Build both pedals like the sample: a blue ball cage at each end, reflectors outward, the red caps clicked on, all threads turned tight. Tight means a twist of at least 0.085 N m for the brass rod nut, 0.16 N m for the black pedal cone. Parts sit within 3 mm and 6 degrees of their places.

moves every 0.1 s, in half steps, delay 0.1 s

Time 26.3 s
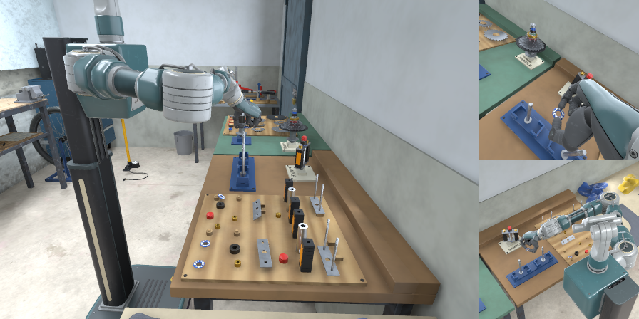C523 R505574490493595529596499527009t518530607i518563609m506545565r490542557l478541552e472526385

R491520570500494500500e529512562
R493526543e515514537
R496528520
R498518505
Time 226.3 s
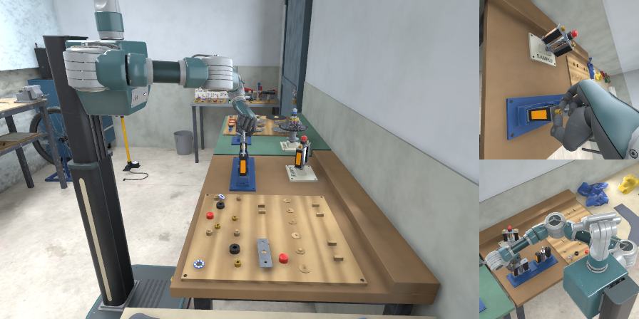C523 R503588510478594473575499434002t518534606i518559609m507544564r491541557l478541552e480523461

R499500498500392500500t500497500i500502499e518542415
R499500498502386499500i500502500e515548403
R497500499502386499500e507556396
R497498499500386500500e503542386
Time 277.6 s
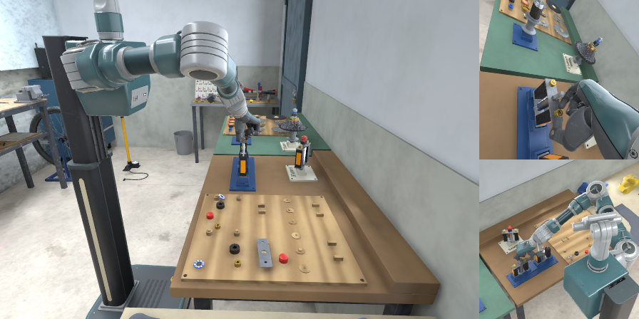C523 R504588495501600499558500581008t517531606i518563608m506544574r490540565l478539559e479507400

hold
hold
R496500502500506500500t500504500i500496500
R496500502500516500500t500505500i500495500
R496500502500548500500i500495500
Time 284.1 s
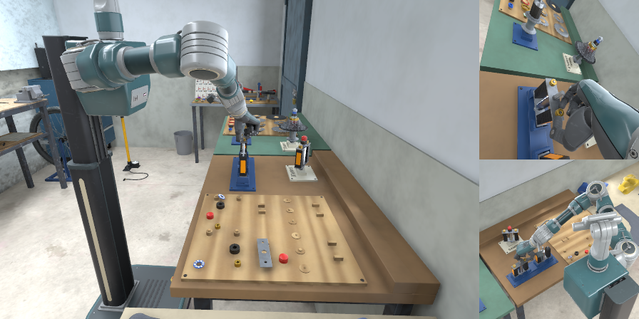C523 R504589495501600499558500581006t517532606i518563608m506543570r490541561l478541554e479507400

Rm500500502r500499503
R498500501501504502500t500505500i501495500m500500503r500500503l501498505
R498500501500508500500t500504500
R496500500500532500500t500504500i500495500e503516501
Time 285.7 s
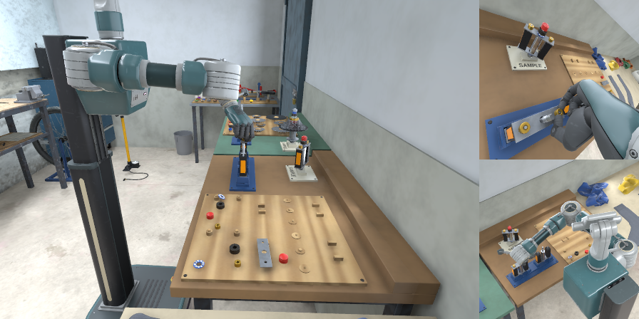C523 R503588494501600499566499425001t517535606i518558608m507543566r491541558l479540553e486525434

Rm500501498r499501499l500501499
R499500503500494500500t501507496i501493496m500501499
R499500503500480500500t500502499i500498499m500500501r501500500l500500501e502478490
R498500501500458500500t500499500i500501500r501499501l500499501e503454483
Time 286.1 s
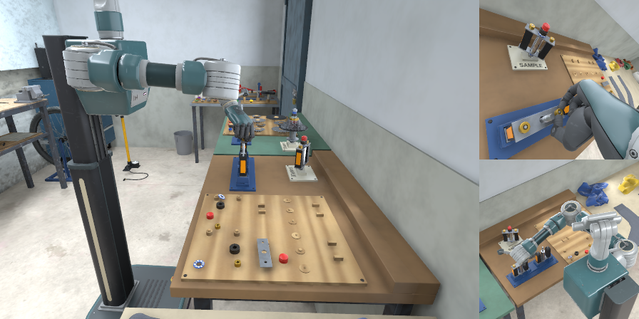C523 R503588494500600499568499427002t517535606i518558608m507544564r490541557l479541552e486525434

R500500500500426500500t500498500i500501500
R500498500500400500500t500498500i500502500
R502498499500388500500t500497500i500502500
R502500499502384499500
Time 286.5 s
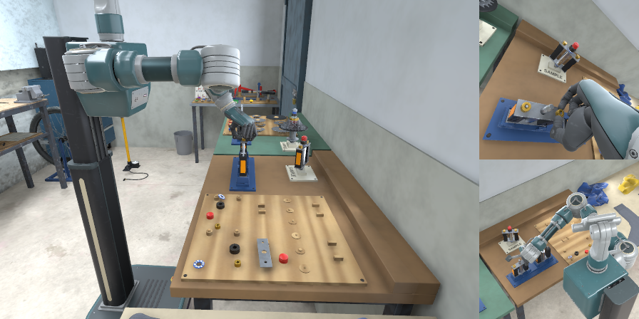C523 R503588494500600499597499475005t517532606i518561608m507544565r491540558l478540553e486516425

R500500500502384499500e477476398
R498500501500386500500t500501500i500501499m500499503r499500502l501500502
R499498503500392500500i500501500m500499504l500500502e476466434
R500500504503402501500m500500505
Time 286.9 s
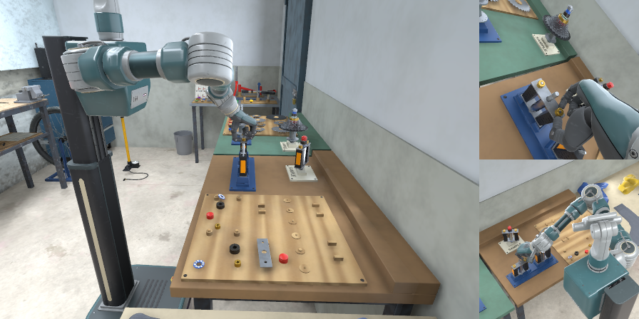C523 R503589494501600498584500554006t517531606i518562608m507543567r490540559l479540554e482511406

R503498505503434501500r500500502l500500502
Rm500501503r500499503
Rm500500503
Rr500500502l500500502
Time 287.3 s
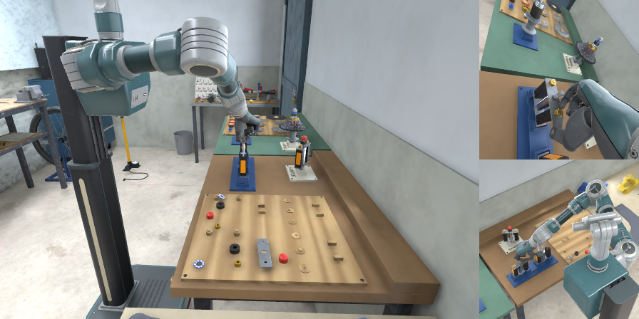C523 R504588494501600499558500581006t517532606i518562608m507543572r490540562l478540556e479505401

Rt500501501i500498500m500500502r500501504l501499504
R498500501500504500500t500505501i500495500
R496498502500512500500i500495500
R496500502500542500500t500501500i500495500e505522506
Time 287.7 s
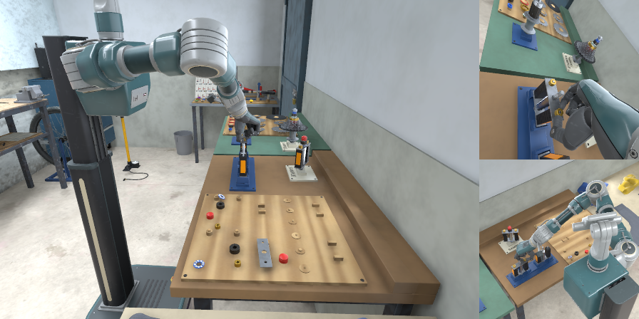C523 R504589494500600499560500580003t517534607i518560608m507543574r490540566l479539560e479505401

R496500502500578500500t501501498i501497498r500500499l500500499
R496500502499604498500t501506495i501493495m500500497r500500497l500500498e522538552
R496500502499616498500t502511493i502490493l501500497
R497498503499622498500i502491494m500500497r500500497e526530598
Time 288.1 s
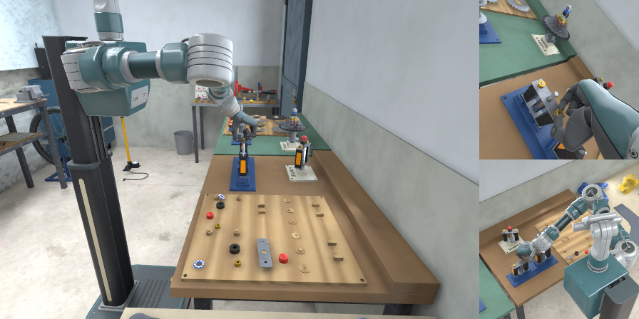C523 R504588494500600500594500535002t517534606i518558607m507543572r490540564l479539558e482512405

R495500503498624501500t502511495i502489495m500500497r500500497l501500497
R495500503498624501500m500500497r500500497e513542604
R495500504498622501500m500500497r500500497l500500498
R495500504498596501500t502512494i502490494m500500497r500500497l500500498
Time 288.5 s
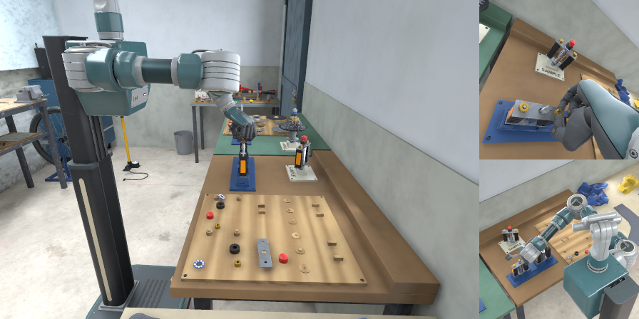C523 R503588494501600500587499450001t517534606i518558608m507543569r491540561l479539555e486519425

R495500504498550501500e498532534
Rm500500497r499501498l500501498
hold
hold
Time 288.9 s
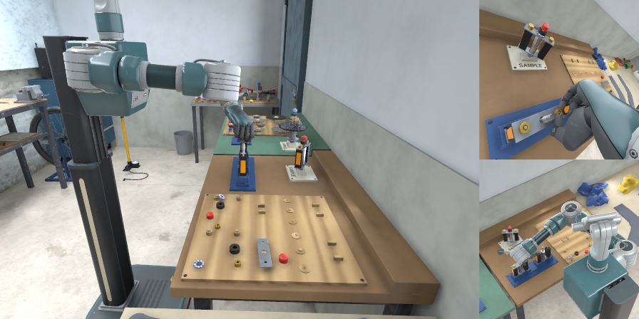C523 R503588494501600499566499425001t517535606i518558608m507544565r490541558l479540553e486526433

R498500501500484500500t501506497i501494497e501482493
R498500501500464500500t499500500i500499500m500500501r501500501l500499501e502460486
R501500502500432500500t500499500i500501500
R500498500500404500500t500498500i500502500
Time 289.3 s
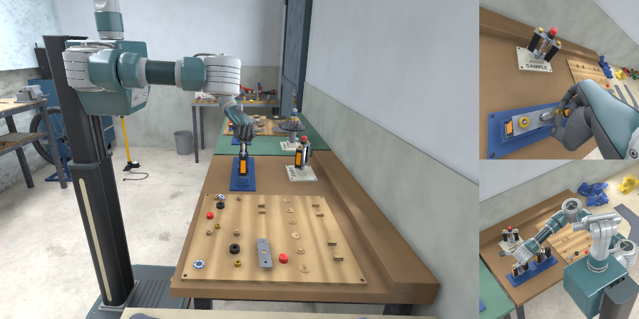C523 R503588494501600499578499438002t517534606i518558608m507543565r490541558l479539553e486522432

R502498499500388500500t500497501i500502500
R502498499500384500500t500497501i500502499
R500500500500384500500t500498500e479470402
R499500503502384499500t500500499i500502500m500500503r499499502l501500501
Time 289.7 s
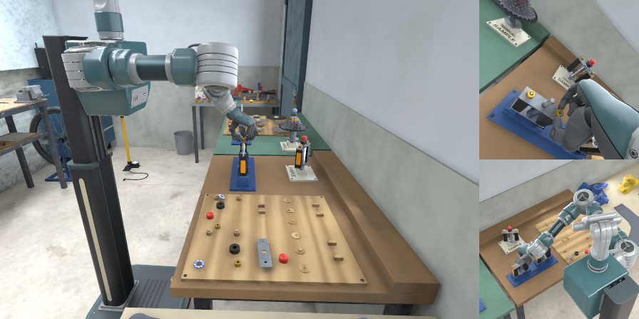C523 R504588494500600499599500512007t517531607i518561608m507544565r491541559l478539553e485515415

R499498503502392499500m500500505r499500503l500500503e475468426
R499500503500400500500m500500506r499500504l500500503
R502498504502426499500m499500505r500500504
R504498505503464501500m499500504r500500504l501500502
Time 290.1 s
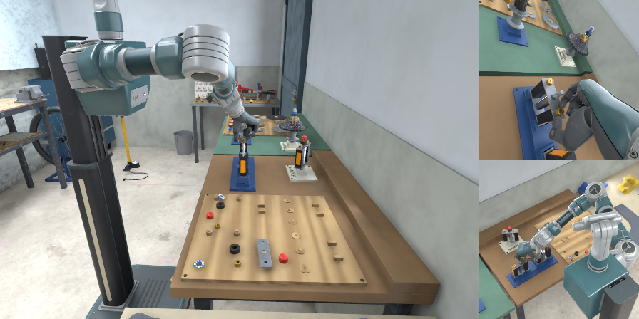C523 R503589494501600498565501576007t517531606i518563608m507543571r490540562l478539556e480508401

Rr500500502
Rr500500502l500500502
Ri500499499l500500502
R496500502500504500500t500505500i500495500
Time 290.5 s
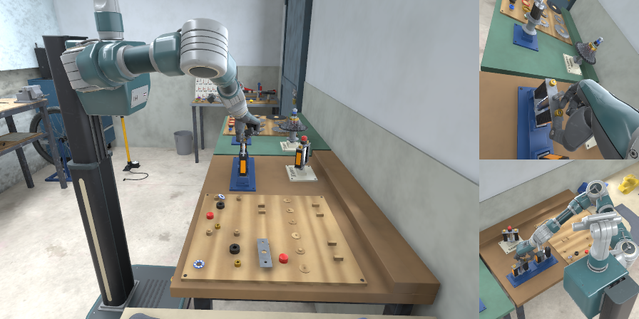C523 R504588494501600499558500582007t517531606i518563608m506543574r490540566l479539558e479506400

R496500502500510500500
R496500502500538500500i500495500
R496500502498574501500t500498500i500499499e512532521
R496500502499600498500t501503498i501495497m500500499r500500498l500501499
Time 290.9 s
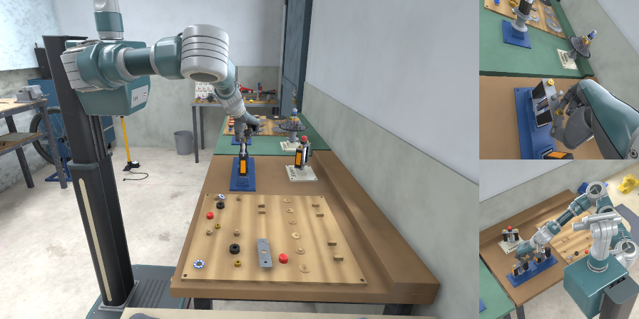C523 R504588494500600500572500570002t517534607i518559609m506543574r490540566l479539559e480508400

R496500502499614498500t502508495i502491494m500500497r500500497l501500497e525532574
R496500502499620498500t502511494i502490494r500500497l501500497
R495498503497622499500m500500497r500500497l501501497e525532605
R495500503498622501500t501511495i502489495m500500497r500500497l501500498
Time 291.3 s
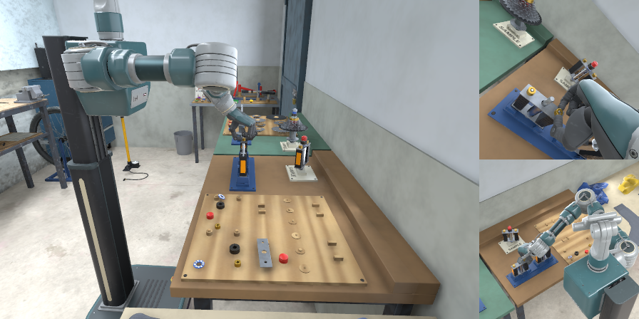C523 R503588494501600500600499496001t518534606i518558607m506543571r490540563l479539557e484515413

R495500504498622501500m500500497r500500497l500500498e507538600
R495500504498604501500m500500497r500500497l500500498
R495498504497560499500m500500497l500500498
Rt502511494m500500497r500501497l500501498
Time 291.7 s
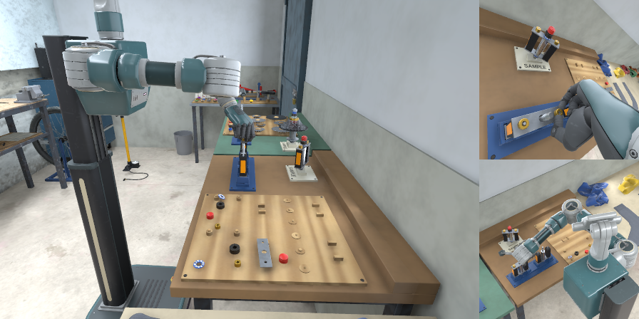C523 R503588494501600499569499427001t517535606i518558608m506543567r490540560l479540554e486523432

R496500502
Rt502508495i502492495m500501498l500501499
Rt501504498i501495498r499501499l500501499
Rm500501498
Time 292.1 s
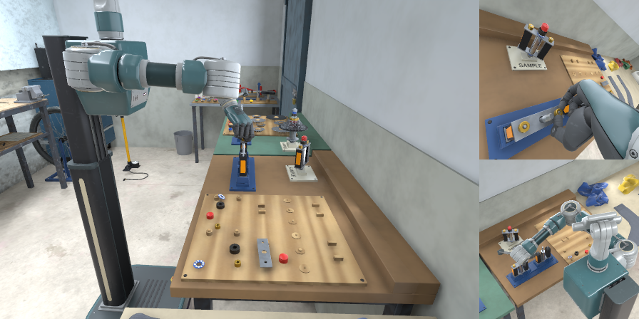C523 R503588494501600499566498425002t517534606i519558608m506544564r490541557l478541552e486524434

R499500503500496500500t500503499i500497499m500500499r500501499
R499500503500482500500t500501500i500499500m500500501r501500500
R498500501500456500500t500499500i500501500m500499501r501499501l500499501
R500500500500422500500t500498500i500501500
R502500499500396500500t500498500i500502500e496462420
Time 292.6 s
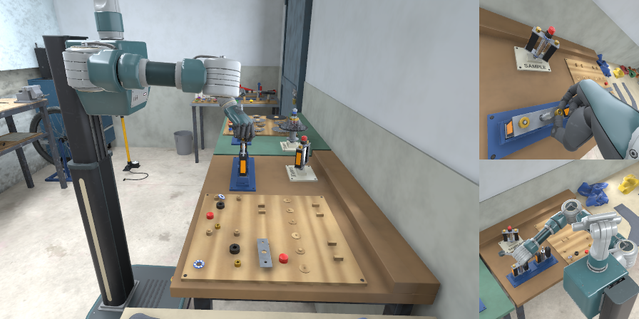C523 R503588494501600499577499436003t517534606i518559609m506544564r491541557l478541552e486523431

R502498499500386500500t501498500i500502499
R500498500500384500500t501498500i500502499e483460402
R501498502500384500500
R499498503500386500500t500501500i500501500m500500504r500499502l501500502e474470411
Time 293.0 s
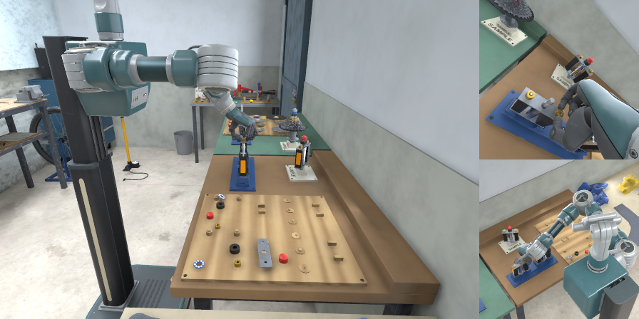C523 R503588494501600499600499508006t517531606i518561608m506543564r491541558l478540552e484515414

R499500503501392502500t500501500m500500506r499499504l501499504
R502500504503404501500m500500506l500499503e481454465
R502498504503440501500m500500505
R502496504502476499500m500500504r500500502l500500502
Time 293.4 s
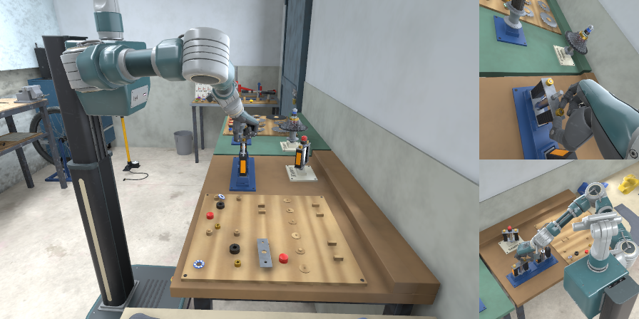C523 R503589494501600498566501575007t518531606i518562608m506543569r490540561l479539556e480508401

Rr500500502
Rr500500502
R498500501501504502500t500503500i500497500m500500501r500501503l501500503
R499500503500508500500t500505500i500495500
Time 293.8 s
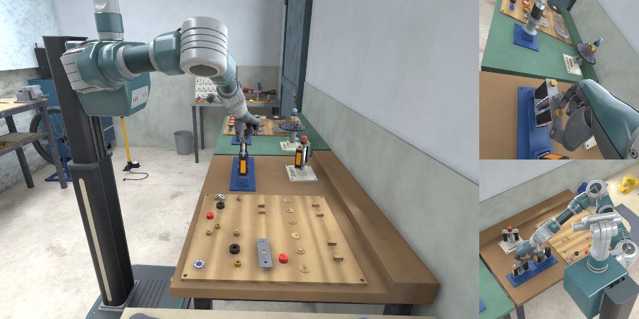C523 R504588494501600499558500582006t518532606i518562608m506543573r490539563l478539557e479505401

R499500503500518500500i500495500
R496502502498550501500t500498500i500499500
R496502500498584501500t501502498i501496498m500501500r500500499l500500499
R496500502500608500500t501508495i501493495m500500497r500500497l500500497e523538553
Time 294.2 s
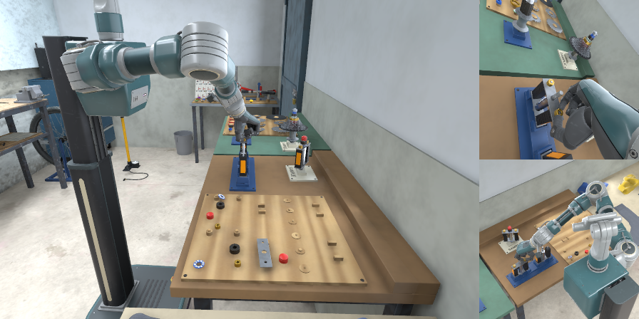C523 R504588494500600499571501571003t517534607i518559608m506543574r490540566l479539560e480508401

R497498503499618498500t502511494i502490494
R495498504499622498500m500500497r500500497l501500497e525530601
R494500505499622498500t502511495i502490495m500500497r500500497
R496500506497622499500m500500497l501501498e511544601
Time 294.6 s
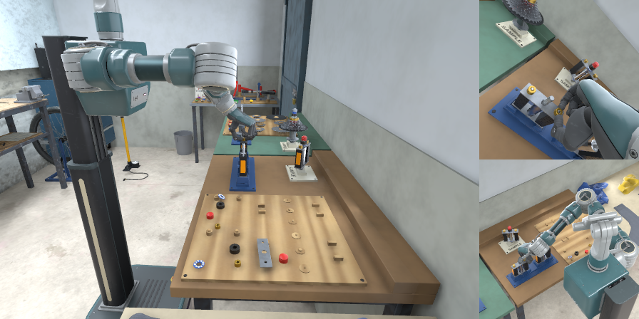C523 R503588494500600500600500498001t517535605i519558607m506543571r490540563l479539557e485516415

R494500507498622501500m500500497r500500497l500500498e504542595
R494500505498588501500m500500497l500500498e500534566
R495500504498542501500m500500497r500501497l500500498
hold
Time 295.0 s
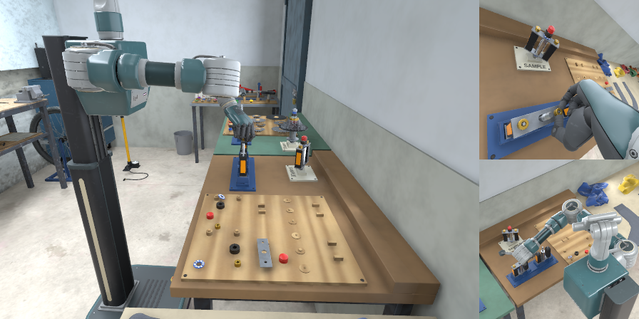C523 R503588494501600499569499428001t516535606i519558607m506543567r490540559l479540554e486524433

Rm500501498r500501498l500501498
Rt503510495i502491495
R499500503500488500500t501504498i501496498l501500500
R499500503500472500500t500499500i499500500m500499501r500500501l500499501
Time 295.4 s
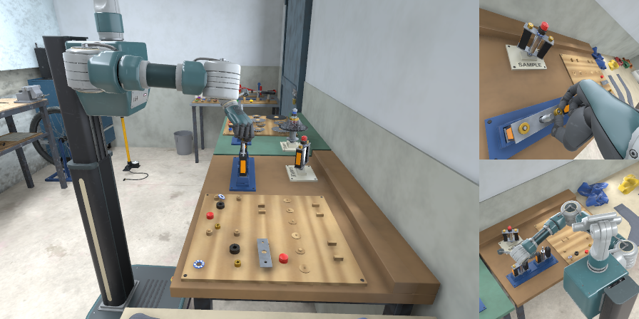C523 R503588494500600499566499425001t517535606i519558607m506544564r490541557l479541552e486525434

R502500504500442500500i500501500
R501500502500410500500t500498501i500502500e499462436
R500498500500390500500t500497501i500502500
R500498500500384500500e488458407
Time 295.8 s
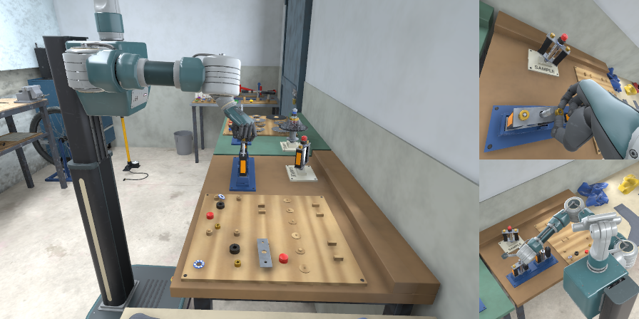C523 R503588494500600499589499455003t516534606i519560608m506543565r490541558l478540553e486520426

R501500502500384500500t500499499
R501500502502384499500m500500502r500499501l501500501e475468403
R501500502502390499500t501500500i500501500m500500505r500500503l501500503
R499498503501398502500m500500506r500500504l500500503
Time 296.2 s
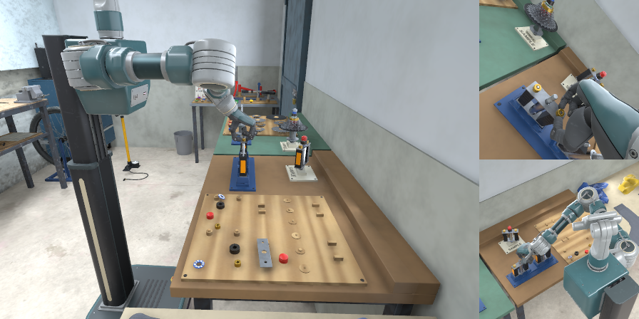C523 R503589494500600498593500536006t516532606i518561608m506543565r491541558l479540553e483513408

R500498504503416501500m500500505r500500504l500499503e485462472
R502498504504454500500m500500504r499500503l500499504
R501498502502486499500l500500502
Rm500501502r500500502l500500502
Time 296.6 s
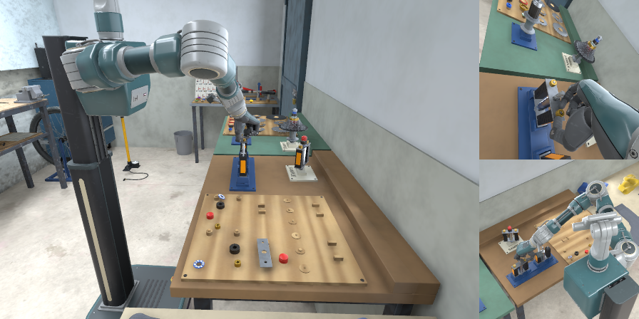C523 R504589495501600500559500581006t517531606i518562608m506543572r490541563l479539557e479506400

Rr500500502
R499500503500502500500t500505500i500495500
R499500503500508500500
R499500503498526501500i500495500
